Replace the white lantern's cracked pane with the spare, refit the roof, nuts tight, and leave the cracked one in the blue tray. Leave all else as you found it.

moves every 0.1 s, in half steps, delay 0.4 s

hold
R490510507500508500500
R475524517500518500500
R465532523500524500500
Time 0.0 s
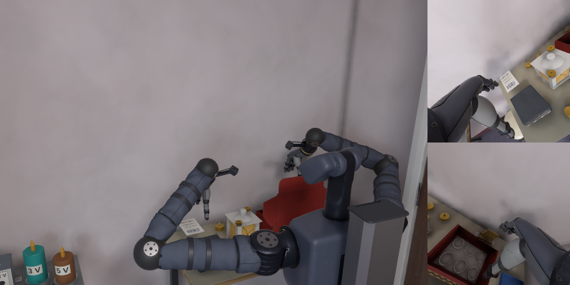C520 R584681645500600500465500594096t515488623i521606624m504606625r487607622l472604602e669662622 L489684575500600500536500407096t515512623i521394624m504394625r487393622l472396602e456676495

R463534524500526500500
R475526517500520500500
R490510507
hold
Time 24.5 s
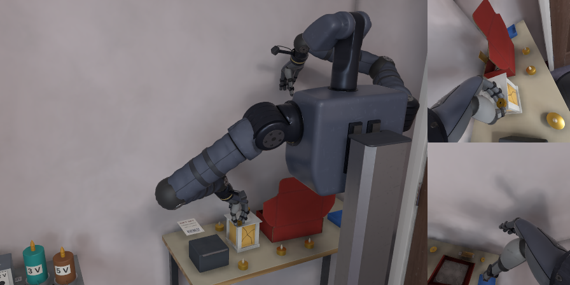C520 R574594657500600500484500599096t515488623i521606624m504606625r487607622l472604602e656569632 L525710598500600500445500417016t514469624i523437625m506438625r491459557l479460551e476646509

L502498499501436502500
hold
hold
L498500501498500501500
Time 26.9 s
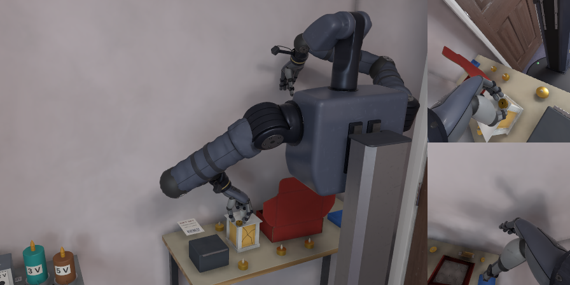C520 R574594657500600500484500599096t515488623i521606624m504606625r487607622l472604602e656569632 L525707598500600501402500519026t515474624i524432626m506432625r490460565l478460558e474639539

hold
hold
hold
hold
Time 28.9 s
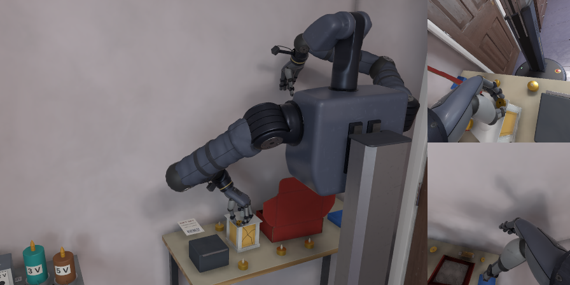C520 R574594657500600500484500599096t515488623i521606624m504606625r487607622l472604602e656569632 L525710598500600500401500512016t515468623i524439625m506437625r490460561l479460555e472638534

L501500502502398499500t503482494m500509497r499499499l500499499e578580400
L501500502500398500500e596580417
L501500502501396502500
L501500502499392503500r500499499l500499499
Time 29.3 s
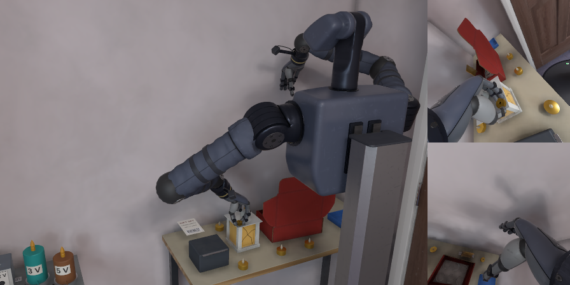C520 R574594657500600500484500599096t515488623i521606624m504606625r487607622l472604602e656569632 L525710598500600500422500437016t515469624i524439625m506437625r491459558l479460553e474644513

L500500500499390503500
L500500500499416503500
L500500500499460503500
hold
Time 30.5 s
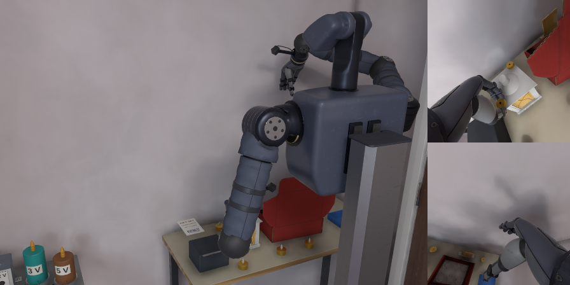C520 R574594657500600500484500599096t515488623i521606624m504606625r487607622l472604602e656569632 L525710598500600500533500405017t516470624i524438625m506437625r490457556l478459551e513667497

L499494498498604497500i500497500r500500503l500500502
L499496498499602496500m500499500r500501504l500501503
L500498500501602497500r500503504l501502506
L500498500499602498500t499500500r500501506
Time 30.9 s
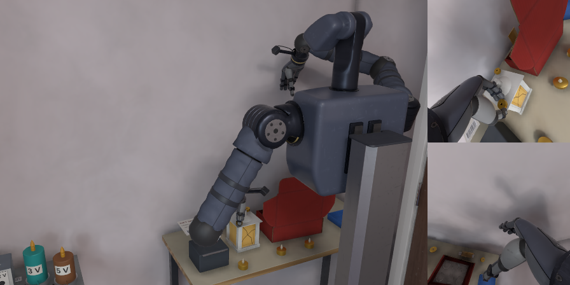C520 R574594657500600500484500599096t515488623i521606624m504606625r487607622l472604602e656569632 L525708598498600500469499405024t516473624i524435625m507433625r490458556l478459551e484653504

L500498500499606498500l500500503
L500498500499610498500i499499500l500500502
L503502501499612498500r500500502l500500502
L504504502497614499500
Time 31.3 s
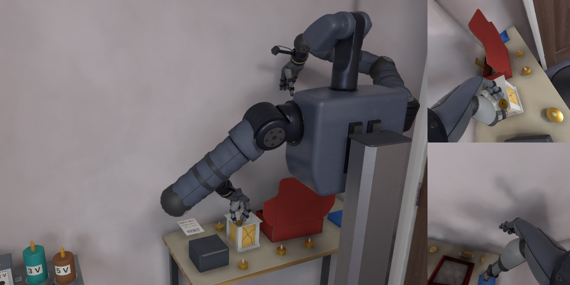C520 R574594657500600500484500599096t515488623i521606624m504606625r487607622l472604602e656569632 L525707598499600500412499452026t516474624i524433625m507432625r490461561l479460556e473643520

L504508499497614499500e538486604
L503512501498614501500e541482598
L500512500498590501500
L500506500498544501500
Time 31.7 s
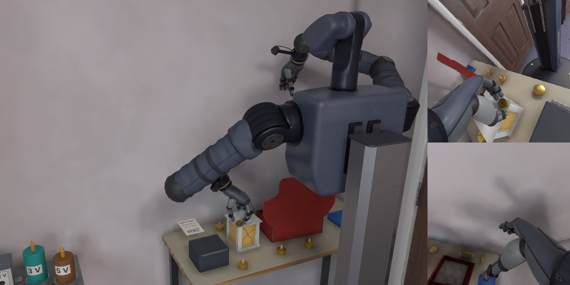C520 R574594657500600500484500599096t515488623i521606624m504606625r487607622l472604602e656569632 L525707598500600501405499531027t515474624i523432625m507432625r490460565l478461559e478642540

L499500498498512501500
L501498497
hold
hold
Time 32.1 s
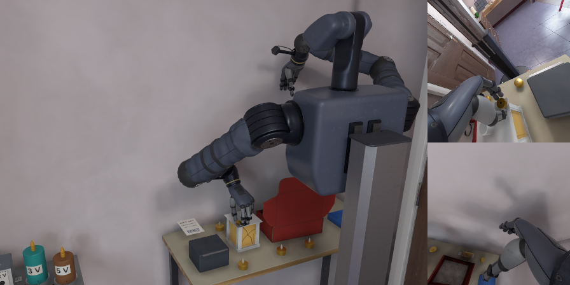C520 R574594657500600500484500599096t515488623i521606624m504606625r487607622l472604602e656569632 L525710599500600501447500585027t515474624i523432625m507432625r490460566l478460559e484640554

L503502501t500496500i500503500m500505500
Lt500495500i500504500
L502500499t500495500i500504500m500505500
L502500499500498500500t501500500i500504500m500501500
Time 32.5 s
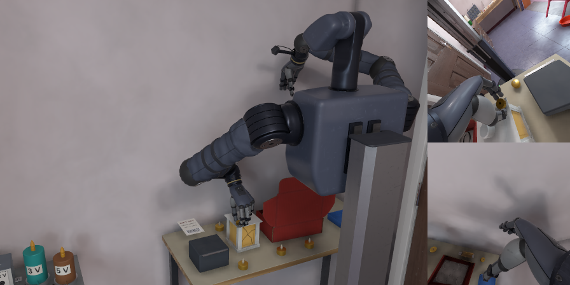C520 R574594657500600500484500599096t515488623i521606624m504606625r487607622l472604602e656569632 L525709598500600500449500586027t515474624i523432625m507432625r490460566l478460559e484640555

L500500500500492500500t500496499i500501500m500502499
L500500500500480500500t501488497i500503499m499505498r500499498l501500499
L500500500500444500500t501485495i499505498m499507497r500500497l501500497
L502500499500408500500t502486496r500500497
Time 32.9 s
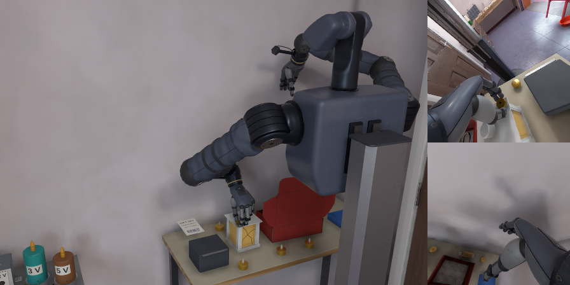C520 R574594657500600500484500599096t515488623i521606624m504606625r487607622l472604602e656569632 L525710599500600500449500586020t515471625i523436625m507436626r490460566l478460559e485640555

L499500496502392499500t502485495i499507498r500500497l500500498
L499498496502390499500t503483495i499508498m500505498r500500497l500500498e460506404
L501498497500390500500t504481494m500506498r500500497l500500498
L501500497500390500500i499508497m500507497r500500497l501499498
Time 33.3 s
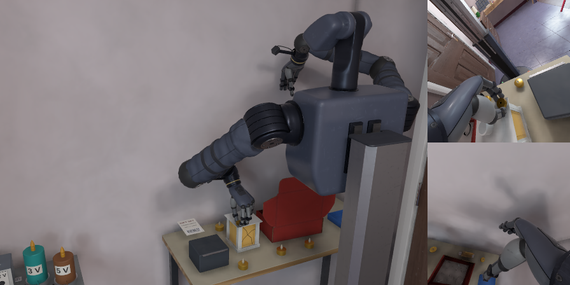C520 R574594658500600500484500599096t515488623i521606624m504606625r487607622l472604602e656569632 L525710599499600500426500567016t514469624i524436625m506439625r490460563l479460557e481642547

L501500497502390499500t505481494i498510497m500508497r500499497l500499498
L503498498502392499500l500499498e506518405
L506498498502396499500e550554399
L506500498503396501500t505481494r499499498l500499498e588578401
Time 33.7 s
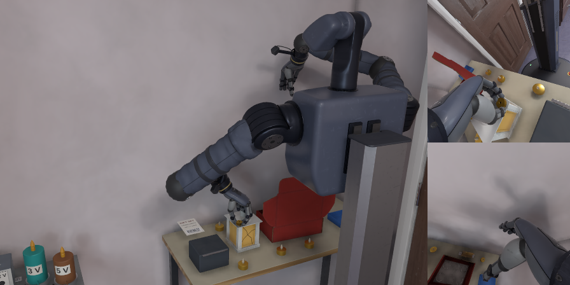C520 R574594657500600500484500599096t515488623i521606624m504606625r487607622l472604602e656569632 L525710599499600499400499492016t513468624i524437625m506439625r490460560l479460555e474643527

L504500499501392502500e613580413
L503500501501388502500
L501500502501388502500t506480493r500498499
L501498502501390502500
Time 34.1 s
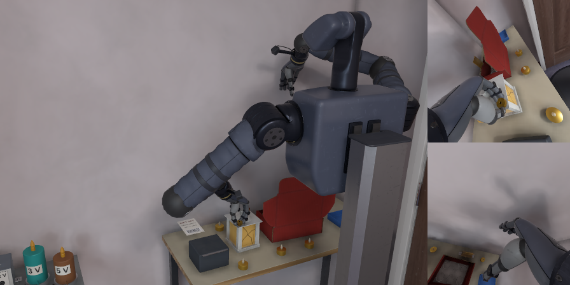C520 R574594657500600500484500599096t515488623i521606624m504606625r487607622l472604602e656569632 L525710598500600499435500424015t513469624i523437625m506439625r491459557l479459552e482652506

L501498502499424503500
L501500502499468503500
hold
hold
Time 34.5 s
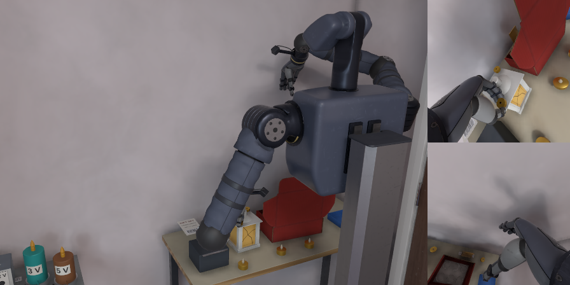C520 R574594657500600500484500599096t515488623i521606624m504606625r487607622l472604602e656569632 L525710598501600500511500401015t514469624i523437625m506439625r490458556l478458551e514667496

L498498504501504502500t504483494i499508497m500505498
L499498503501514502500t501493498i500504499m500502499
L501492504500552500500t499500500i500499500m500499500
L502486503500590500500t499502500i500498500m500498500
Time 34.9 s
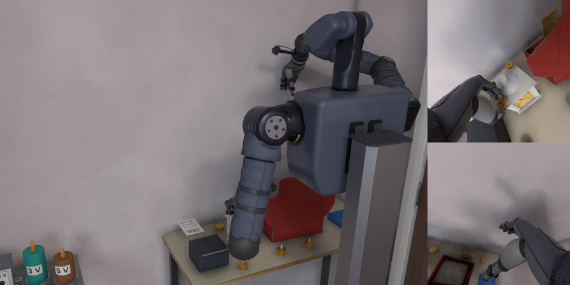C520 R574594657500600500484500599096t515488623i521606624m504606625r487607622l472604602e656569632 L526710598500600500535500406015t515469624i523437625m506440624r490457555l478458551e521668496

L500486500500610500500t499502500i499497500m500497500
L501488497499612498500t500502500i500497500m500497500
L497492499499610498500t500502500m500497500e384428568
L497498499499608498500m500497500r500501502l500501501e425444574
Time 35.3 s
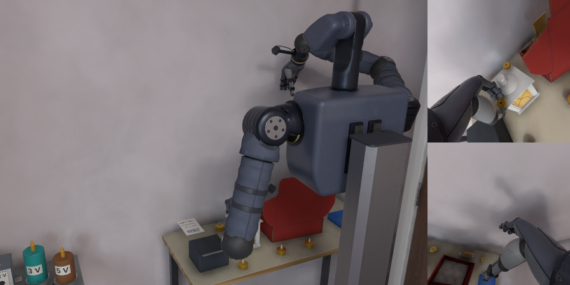C520 R575594657500600500484500599096t515488623i521606624m504606625r487607622l472604602e656569632 L526709598500600500509500400019t515471625i524436625m506439625r490457555l478458551e504664497

L500498500499608498500m500497500r500502506l501502505
L501498502501612497500r500501504l500501504
L501498502501614497500r500502506l500501503
L500500500499614498500i500499500r500501505l501502503
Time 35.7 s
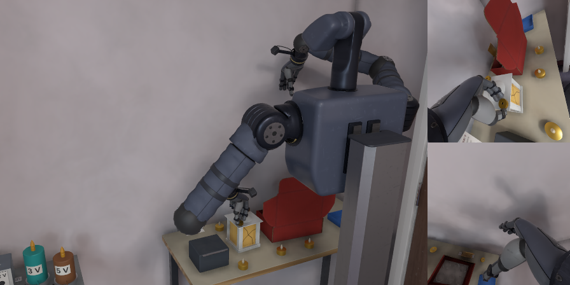C520 R574594657500600500484500599096t515488623i521606624m504606625r487607622l472604602e656569632 L526707598499600500433499426025t515474624i523433625m506435625r490457556l478458551e479649511

L501502502499614498500r500501505
L501506502497614499500r500500502l501501502
L503510501498614501500r500500501l500500501
L503512501498608501500
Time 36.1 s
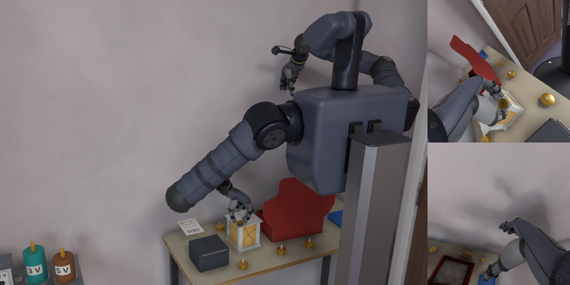C520 R574594657500600500484500599096t515488623i521606624m504606625r487607622l472604602e656568632 L526707598499600501400499498026t515474624i524433625m506432625r490460562l478460555e478645530

L501508502498572501500l500499501
hold
L499500498500506500500l500499501
Ll500500501
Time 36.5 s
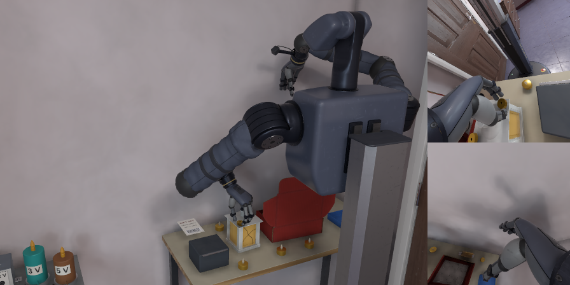C520 R574594657500600500484500599096t515488623i521606624m504606625r487607622l472604602e656568632 L526709598500600501431500573027t515474624i524432625m506432625r490460566l479462558e485643550

hold
Lt500496500i500503500m500502500
Lt500495500i500504500m500504500
L502500499t500495500i500504500
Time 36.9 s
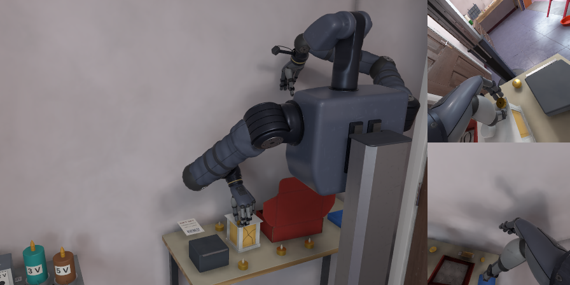C520 R574594657500600500484500599096t515488623i521606624m504606625r487607622l472604602e656568632 L526709598500600500449500586027t515474624i524432625m506432625r490460566l479461559e487643553

Lt500496500i500504500m500504500
L501500497500498500500t500497499i500501500m500501500
L501500497498492501500t501489497i499503499m500503499r500500498l500500498
L500500500498482501500t502482494i499507498m500506497r500500497l501500497
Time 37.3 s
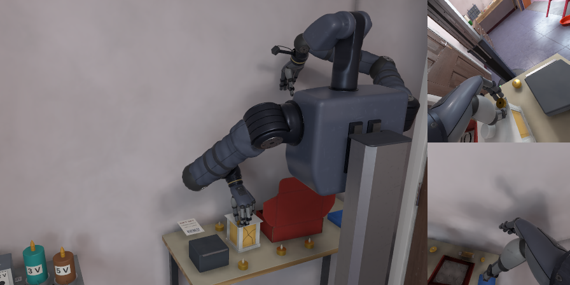C520 R574594657500600500484500599096t515488623i521606624m504606625r487607622l472604602e656569632 L526709598500600500449500586021t515471625i524435625m506435625r490460566l479461560e487643553

L500502500500448500500t502479493i499508498m500508497r500500497
L501500497502412499500i499509497m499509496r500500497l501499497
L501500497502394499500t502483495i499508498m499508497r500500497
L500500500500390500500t502481494m499509497r500500497l500500498
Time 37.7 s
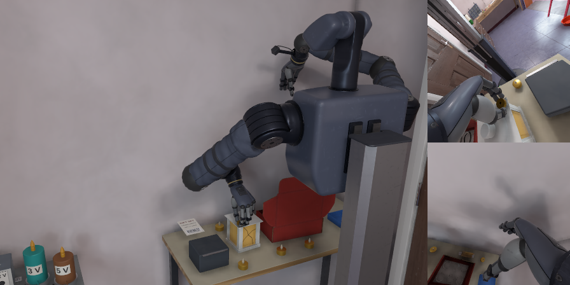C520 R574594657500600500484500599096t515488623i521606624m504606625r487607622l472604602e656569632 L526709598500600500445500584018t515470624i523437625m506437625r490460565l479461559e486643552

L500500500500390500500r500500497l500500498
L500500500501390502500i498508497l500500498
L500500500503390501500t503481494r500499498l500499498
L498502501503392501500
